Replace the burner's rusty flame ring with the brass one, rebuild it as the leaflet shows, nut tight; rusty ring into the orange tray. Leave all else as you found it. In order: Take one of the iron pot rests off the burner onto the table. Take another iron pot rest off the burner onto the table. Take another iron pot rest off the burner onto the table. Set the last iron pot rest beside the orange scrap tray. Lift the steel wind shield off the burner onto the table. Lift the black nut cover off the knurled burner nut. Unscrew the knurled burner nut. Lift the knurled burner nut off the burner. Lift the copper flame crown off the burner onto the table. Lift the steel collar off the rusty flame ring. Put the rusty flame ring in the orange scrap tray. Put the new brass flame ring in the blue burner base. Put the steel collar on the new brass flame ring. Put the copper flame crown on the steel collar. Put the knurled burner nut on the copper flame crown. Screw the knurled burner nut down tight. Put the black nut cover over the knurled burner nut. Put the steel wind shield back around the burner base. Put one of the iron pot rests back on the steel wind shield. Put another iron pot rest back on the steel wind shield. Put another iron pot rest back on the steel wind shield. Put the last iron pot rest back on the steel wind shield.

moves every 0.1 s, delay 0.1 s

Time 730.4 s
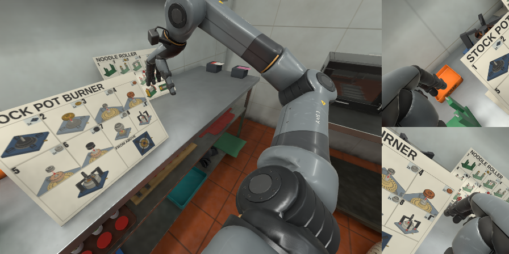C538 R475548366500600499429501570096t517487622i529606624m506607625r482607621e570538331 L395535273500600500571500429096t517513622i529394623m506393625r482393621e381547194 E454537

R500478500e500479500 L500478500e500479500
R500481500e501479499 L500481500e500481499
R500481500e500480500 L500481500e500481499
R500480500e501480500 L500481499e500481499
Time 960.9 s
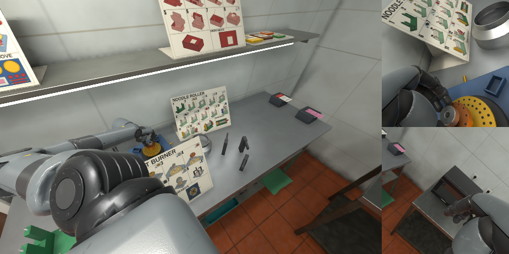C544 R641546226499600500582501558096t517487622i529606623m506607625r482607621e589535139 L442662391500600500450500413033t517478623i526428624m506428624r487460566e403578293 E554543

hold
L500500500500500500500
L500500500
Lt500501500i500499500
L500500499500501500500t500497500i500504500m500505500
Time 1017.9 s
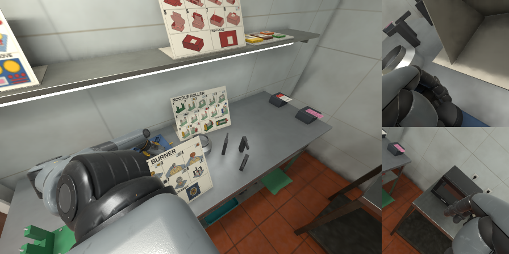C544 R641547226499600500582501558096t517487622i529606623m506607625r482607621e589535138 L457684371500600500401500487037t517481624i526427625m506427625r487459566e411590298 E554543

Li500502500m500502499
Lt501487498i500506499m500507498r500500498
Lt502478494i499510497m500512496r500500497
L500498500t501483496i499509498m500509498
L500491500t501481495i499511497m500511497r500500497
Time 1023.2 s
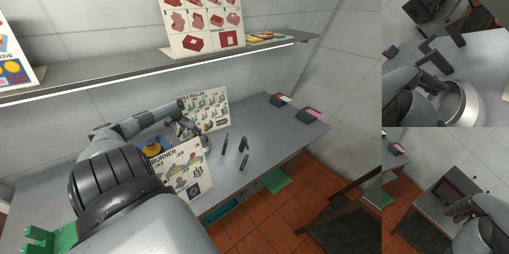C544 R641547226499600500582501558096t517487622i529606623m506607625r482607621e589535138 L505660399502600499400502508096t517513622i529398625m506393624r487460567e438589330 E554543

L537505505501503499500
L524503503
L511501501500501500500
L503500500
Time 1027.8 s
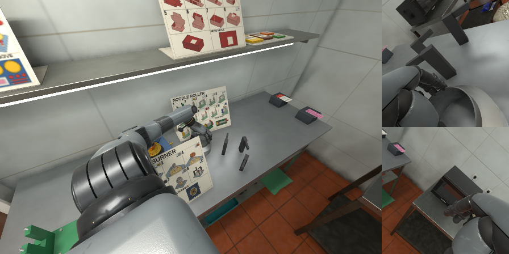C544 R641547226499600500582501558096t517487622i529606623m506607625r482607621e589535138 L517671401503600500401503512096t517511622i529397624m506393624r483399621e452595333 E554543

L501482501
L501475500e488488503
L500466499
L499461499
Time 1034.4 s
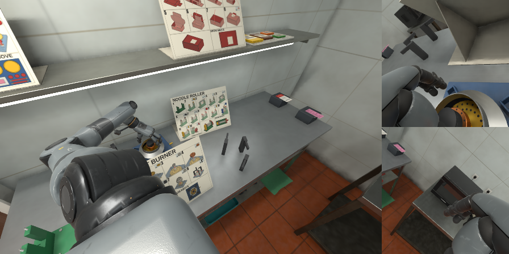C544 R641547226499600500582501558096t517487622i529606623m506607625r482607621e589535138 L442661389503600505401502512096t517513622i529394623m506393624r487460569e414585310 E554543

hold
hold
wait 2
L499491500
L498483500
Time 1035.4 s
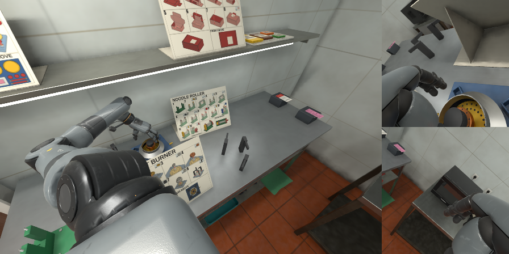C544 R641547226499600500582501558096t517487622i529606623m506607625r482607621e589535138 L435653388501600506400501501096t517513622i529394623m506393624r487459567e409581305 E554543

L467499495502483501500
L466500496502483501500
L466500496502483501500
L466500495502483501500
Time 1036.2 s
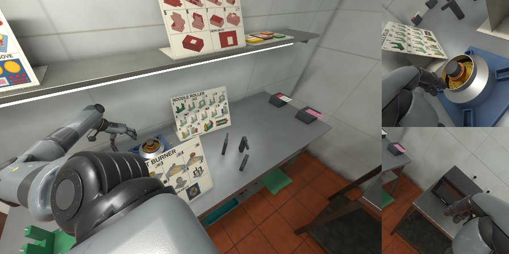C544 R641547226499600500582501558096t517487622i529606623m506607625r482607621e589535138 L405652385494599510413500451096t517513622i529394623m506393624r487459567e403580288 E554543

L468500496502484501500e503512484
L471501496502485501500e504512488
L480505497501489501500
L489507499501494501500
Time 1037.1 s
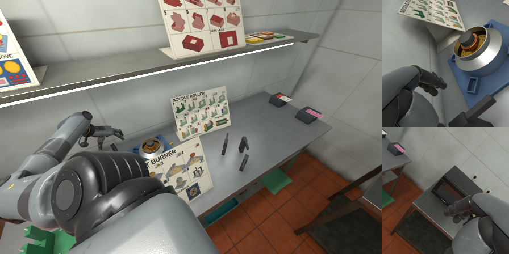C544 R641547226499600500582501558096t517487622i529606623m506607625r482607621e589535138 L391655383490599511427500432096t517513622i529394623m506393624r487459567e404585283 E554543

hold
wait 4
L500505500t500490502i499508502m500504501
L500511501t500488502i499510502m500506501
L499517502m500505500
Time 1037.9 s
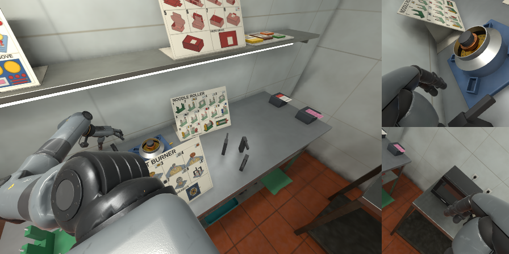C544 R641547226499600500582501558096t517487622i529606623m506607625r482607621e589535138 L391656383490599511427500432096t517509623i529398624m506395625r487459567e405586284 E554543

L498520502500499501500t500494500i499505500m500504499
L498521502t500495500i500504500m500504500
L498519502t500495500i500504500m500505500
L498512502t500494500i500504500m500506500
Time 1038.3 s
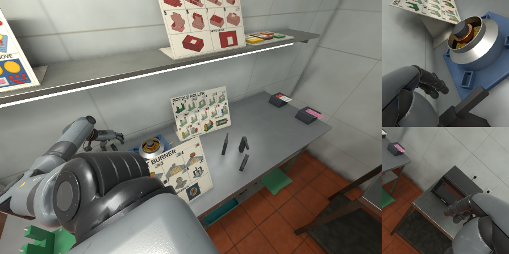C544 R641547226499600500582501558096t517487622i529606623m506607625r482607621e589535138 L391665384490599511427500431079t517499624i528406625m506401624r487459567e407590287 E554543

L499507501t500494500i500504500m500505500
L500503500t500495500i500504500m500505500
L500501500t500495500i500504500m500505500
Lt500496500i500504500m500505500
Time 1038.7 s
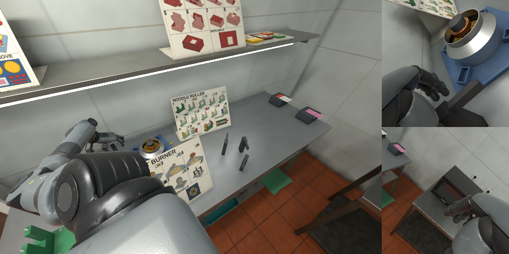C544 R641547226499600500582501558096t517487622i529606623m506607625r482607621e589535138 L390668385489599511427500431067t517492624i527411625m506407625r487459567e408591288 E554543

Lt500496500i500504500m500505500
Lt500496500i500504500m500505500
Li500504500m500505500
Lt500497500i500504500m500505500
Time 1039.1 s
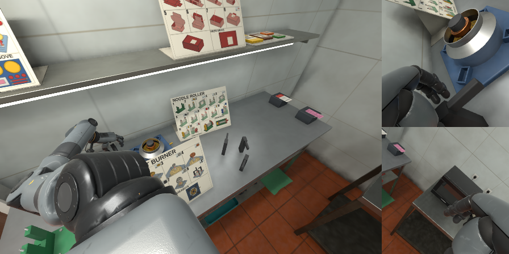C544 R641547226499600500582501558096t517487622i529606623m506607625r482607621e589535138 L390668385489599511427500431057t517488624i527416625m506413624r487459567e408591288 E554543

Lt500497500i500505500m500505500
Lt499497500i500505500m500505500
Lt499497500i500505500m500505500
Lt500497500i500505500m500505500
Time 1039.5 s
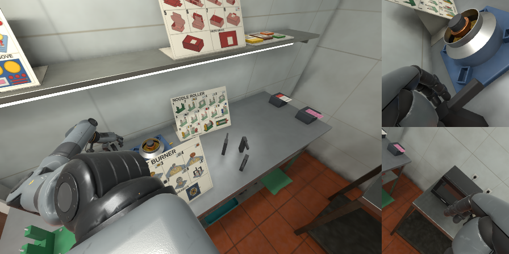C544 R641547226499600500582501558096t517487622i529606623m506607625r482607621e589535138 L390668385489599511427500431047t517484624i526422625m506420625r487459567e408591288 E554543

Lt500497500i499505500m500505500
Lt500496500i499506500m500505500
Li499506500m500505500
Lt500496500i499506500m500505500
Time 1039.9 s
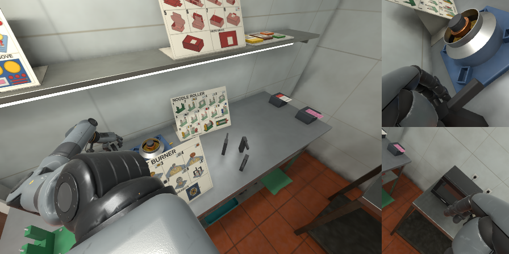C544 R641547226499600500582501558096t517487622i529606623m506607625r482607621e589535138 L390668385489599511427499431037t517481624i526428625m506426625r487459567e408591288 E554543

Lt500496500i499506500m500505500
Lt500496500i499506500m500505500
Lt500496500i499506500m500505500
Lt500496500i499506500m500505500
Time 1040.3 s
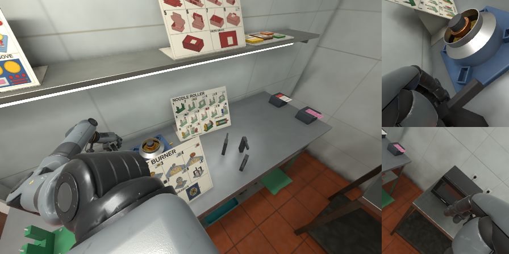C544 R641547226499600500582501558096t517487622i529606623m506607625r482607621e589535138 L390668385489599511427499431028t517477624i525435625m506431625r487459567e408591288 E554543

Lt500495500i499506500m500505500
Lt500495500i499507500m500505500
Lt500495500i500501499m500505500
Lt500501500m500505500
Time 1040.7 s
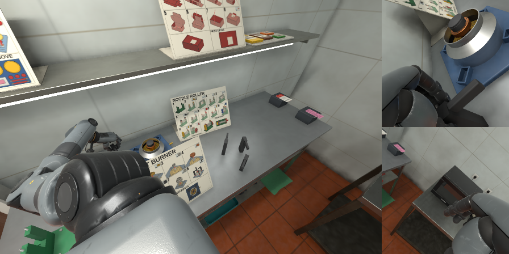C544 R641547226499600500582501558096t517487622i529606623m506607625r482607621e589535138 L390668385489599511427500431018t517473624i525440626m506437625r487459567e408591288 E554543

Lm500505500
Lt501491498i499507499m500503499
Lt502476493i499513497m500507496r500500497
Lt504464486i499518494m500512493
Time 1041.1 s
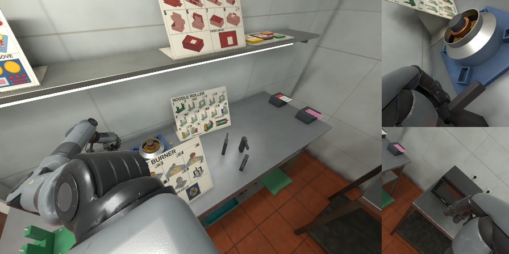C544 R641547226499600500582501558096t517487622i529606623m506607625r482607621e589535138 L390668385489599511427500431017t517473624i525441625m506440625r487459567e408591288 E554543

Lt505462484i498520492m500515492r500500497
L500499500i498521491m500516492r500500497
L500492499r500500497
L500483500r500500497
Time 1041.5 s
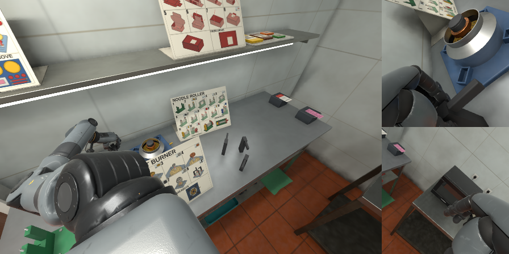C544 R641547226499600500582501558096t517487622i529606623m506607625r482607621e589535138 L391667384489599510427499431014t516470624i525441625m506440624r487459562e408590287 E554543

L503477501500499500500r500500497
L507475502500496500500
L513481504500491500500r500499497
L518489506500486500500
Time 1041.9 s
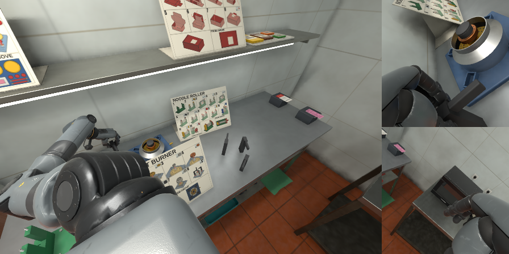C544 R641547226499600500582501558096t517487622i529606623m506607625r482607621e589535138 L392659385489599510431499428014t516470624i525441625m506440624r487459560e405587283 E554543

L521494507501484500500
L522496508501484500500r500499498
L522497508500483500500e506513493
L522496507500483500500e510519494
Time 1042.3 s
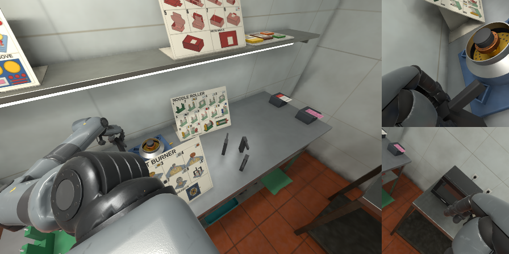C544 R641547226499600500582501558096t517487622i529606623m506607625r482607621e589535138 L403657389486599506453499412014t516470624i525441625m506440624r487458557e406589279 E554543

L523496508501483500500e510517497
L522496508501484500500
L520497507501485500500
L518496507501485500500
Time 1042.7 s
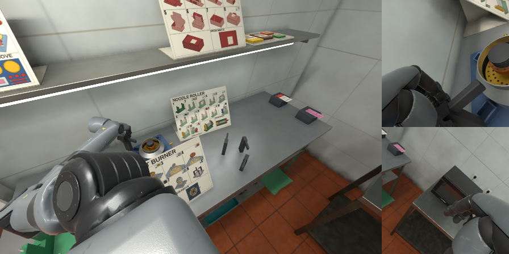C544 R641547226499600500582501558096t517487622i529606623m506607625r482607621e589535138 L411656392485599504473500404014t516470624i525441625m506440624r486458556e411597279 E554543

L515497505500488500500
L510497503500493500500
L505498501500497500500i498522490r500499500
hold
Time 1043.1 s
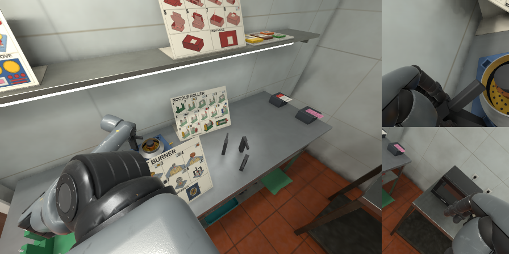C544 R641547226499600500582501558096t517487622i529606623m506607625r482607621e589535138 L417655394485599501488500401014t516470624i525441625m506440624r486457556e414601280 E554543

hold
hold
hold
L500502501500499499500
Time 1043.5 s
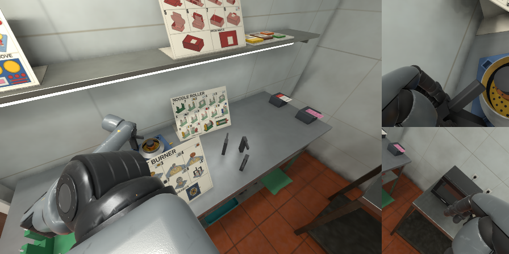C544 R641547226499600500582501558096t517487622i529606623m506607625r482607621e589535138 L417655394485599501488500401014t516470624i525441625m506440624r486457556e414601280 E554543

L501507503499498498500
L501511502
L501512501
L500512499
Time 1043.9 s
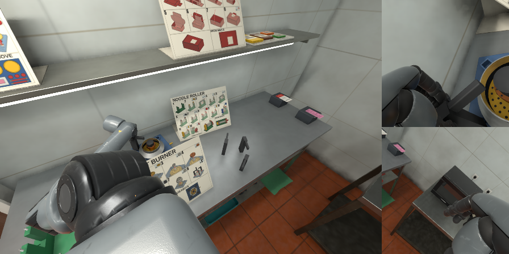C544 R641547226499600500582501558096t517487622i529606623m506607625r482607621e589535138 L417659395487599500490499401014t516470624i525441625m506440624r486457556e416603281 E554543

L500510499
hold
L500500499
hold
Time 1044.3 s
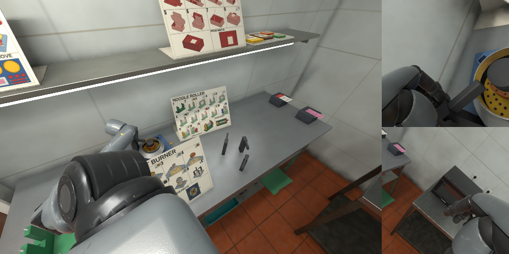C544 R641547226499600500582501558096t517487622i529606623m506607625r482607621e589535138 L417663395487599500490499401014t516470624i525441625m506440624r486457556e417604282 E554543

hold
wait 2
Le490489502
L501498500e481478504
Le480474506
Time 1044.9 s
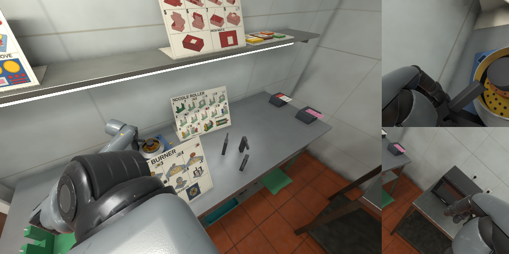C544 R641547226499600500582501558096t517487622i529606623m506607625r482607621e589535138 L417663395487599500490499401014t516470624i525441625m506440624r486457556e413599282 E554543

L501498499500500499500e483475506
Le490485504
hold
hold
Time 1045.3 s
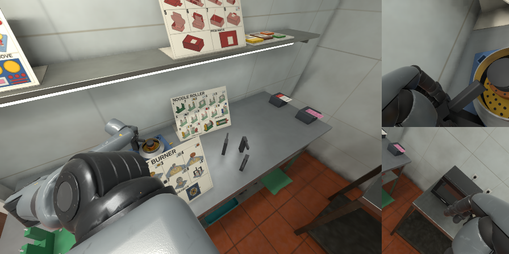C544 R641547226499600500582501558096t517487622i529606623m506607625r482607621e589535138 L417663395487599500490499401014t516471624i525441625m506440624r486457556e409593284 E554543

R501500499 Lt506466486m500515493
L500500499t503483495i499511496m500507497
Lt500501500i500499500m500501500
L500500500m500499500
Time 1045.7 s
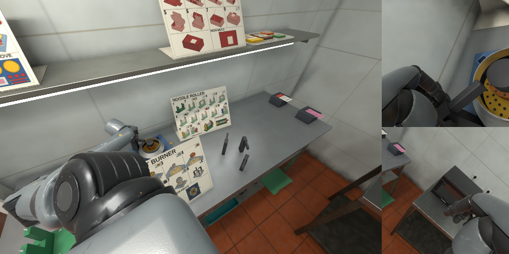C544 R641547226499600500582501558096t517487622i529606623m506607625r482607621e589535138 L417663395487599500490499401015t516471624i525440625m506440625r486457556e409593284 E554543

Lt500501500i500498500m500498500
L500499499t500501500i500498500m500498500
L500497499t500502500i500497500m500497500
L500489500t500507499i501490499m500492499r500502504
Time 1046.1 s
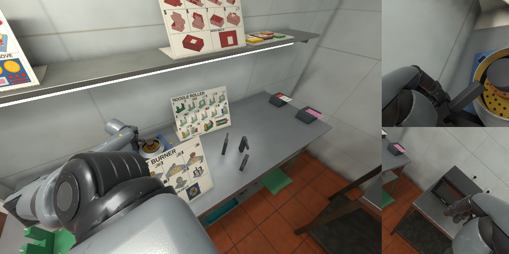C544 R641547226499600500582501558096t517487622i529606623m506607625r482607621e589535138 L417663395487599500490499401020t516474624i525437625m506437625r486457556e408593284 E554543

L501480500t501511499i501486499m500487499r500501505
L502471500t501511500i501486500m500486500r500501505
L505467500500501500500t500506500i501491500r500501506
L517474500499506500500
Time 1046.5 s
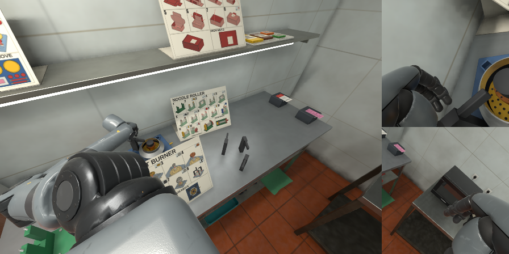C544 R641547226499600500582501558096t517487622i529606623m506607625r482607621e589535138 L418651395487599501489499401046t517485624i526423625m506423624r487458562e405588283 E554543

L530485500498512499500r500501504
L542494500498516498500
L550500500497518498500r500500502
L553502501497518498500
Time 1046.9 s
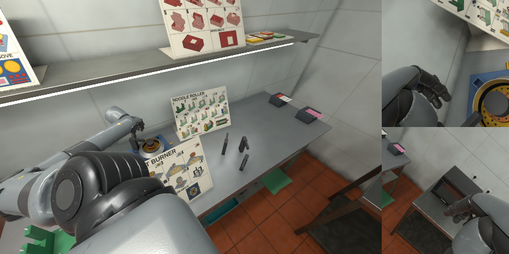C544 R641547226499600500582501558096t517487622i529606623m506607625r482607621e589535139 L432647394489599501471497404047t516485623i526421625m506422625r487459566e404584287 E554543

L553502501497519498500e503494522
L552502500498519498500e504493524
L552502500498519498500
L553501500497519498500
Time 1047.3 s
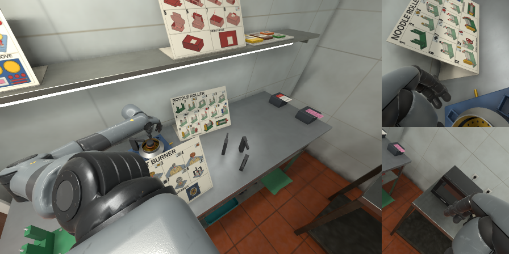C544 R641547226499600500582501558096t517487622i529606623m506607625r482607621e589535138 L456648394491600500445495417047t516485623i526421625m506422625r487459567e406582298 E554543

L553501500497519498500
L553502501498519498500
L553502501498519497500
L552501500497519497500
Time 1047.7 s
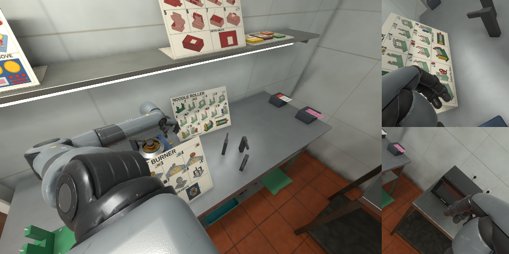C544 R641547226499600500582501558096t517487622i529606623m506607625r482607621e589535138 L479649394493600498422494437047t516485623i526421625m506422625r487459567e413582311 E554543

L551501500497518498500
L552501501498518498500
L552502501498518498500
L552502500498519498500
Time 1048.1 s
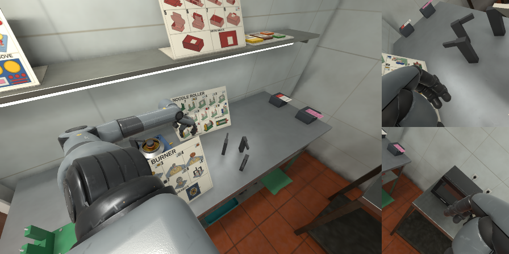C544 R641547226499600500582501558096t517487622i529606623m506607625r482607621e589535138 L503650394495600496408494462047t516485623i526421625m506422625r487459567e426584325 E554543

L553501500498519498500
L553501501497519497500
L552502501497518497500
L552501501498518498500
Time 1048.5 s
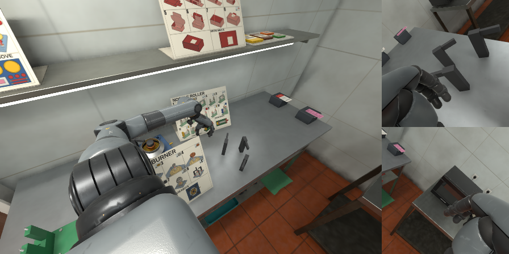C544 R641547226499600500582501558096t517487622i529606623m506607625r482607621e589535138 L529651394497600493400496494047t516485623i526421625m506422625r487459567e445589335 E554543

L552501500498519498500
L551501500498518498500
L548502500498516498500
L534504500499511499500
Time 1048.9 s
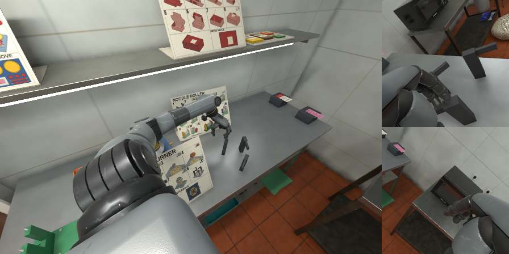C544 R641547226499600500582501558096t517487622i529606623m506607625r482607621e589535138 L549651393497600491402499519047t516485623i526421625m506422625r487459567e472590340 E554543

L518507500500506499500
L505505500
hold
L498500500
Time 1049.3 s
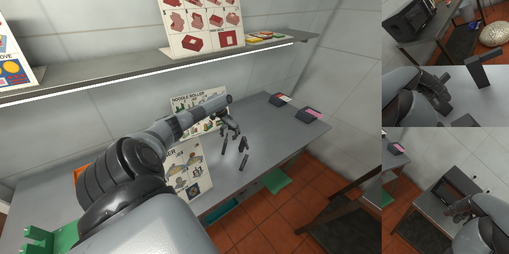C544 R641547226499600500582501558096t517487622i529606623m506607625r482607621e588535138 L556653393497599490404500527047t516485623i526421625m506422625r487459567e479589341 E554543

L500500500500500500500
hold
L501500500
hold
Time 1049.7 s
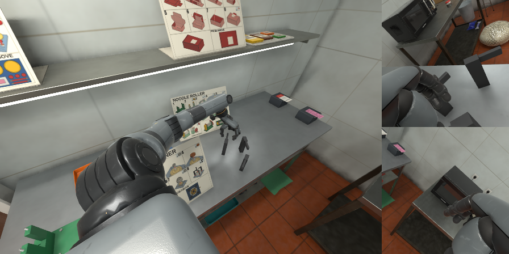C544 R641547226499600500582501558096t517487622i529606623m506607625r482607621e589535138 L556653393497599490404500527047t516485623i526421625m506422625r487459567e480589341 E554543

hold
L498500501
hold
hold
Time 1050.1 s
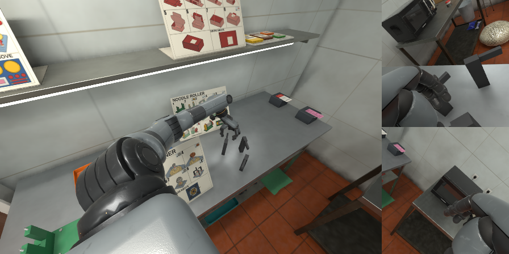C544 R641547226499600500582501558096t517487622i529606623m506607625r482607621e589535138 L556654394497599490404500527047t516485623i526421625m506422625r487459567e480589341 E554543

hold
L499505499t500495500i500505500m500505500
L498511498500501500500
L498517498i500505500m500505500
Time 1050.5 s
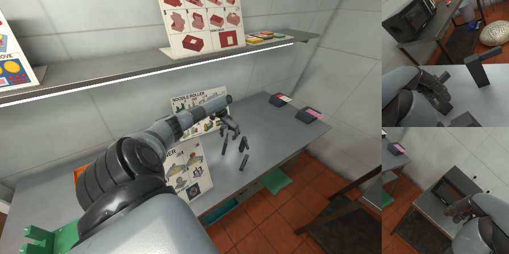C544 R641547226499600500582501558096t517487622i529606623m506607625r482607621e589535138 L555656393497599490404500528041t516482623i526425625m506425625r487459567e481590340 E554543

L499520498500501500500t500496500i499505500m500505500
L499521497t500496500i499505500m500505500
L499519498i499505500m500505500
L500513498t500496500i499506500m500505500
